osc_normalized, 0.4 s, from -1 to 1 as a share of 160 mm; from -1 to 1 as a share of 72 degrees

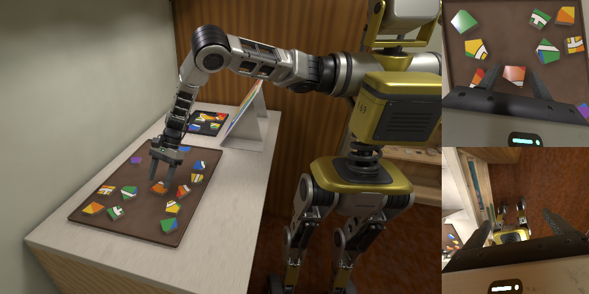R 321 -118 1258, 0 0 -100, 0 -100 0, 110. L -67 664 910, -46 27 -85, 52 86 0, 63. Base. Camera -667 423 1441, 84 5 -54, 5 -100 0

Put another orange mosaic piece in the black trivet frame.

[0.000, 0.000, 0.000, 0.000, 0.000, 0.000, -1.00, 0.005, 0.001, -0.112, 0.000, 0.000, 0.007, -0.15, 0.000, 0.000, 0.000]
